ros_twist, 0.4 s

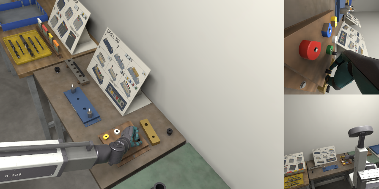R 736 78 39, 80 -7 -60, 9 100 0, 6, tips 15 30 122, 15 65 123, 7 36 87, -9 31 78, -19 32 70. Base. Camera 361 -523 1093, 36 59 -72, 89 -44 9

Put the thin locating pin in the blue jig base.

twist: {linear: {x: 0.000, y: 0.000, z: -0.003}, angular: {x: 0.00, y: 0.00, z: 0.00}}
gripper: {position: 0.000}
thumb: {thumb_x: 0.000, thumb_y: 0.010, thumb_z: 0.000}
index: {index_x: 0.000, index_y: -0.006, index_z: 0.000}
middle: {middle_x: 0.000, middle_y: 0.000, middle_z: 0.000}
ring: {ring_x: 0.000, ring_y: 0.000, ring_z: 0.000}
little: {little_x: 0.000, little_y: 0.000, little_z: 0.000}
cmd_vel: {linear: {x: 0.000, y: 0.000}, angular: {z: 0.000}}
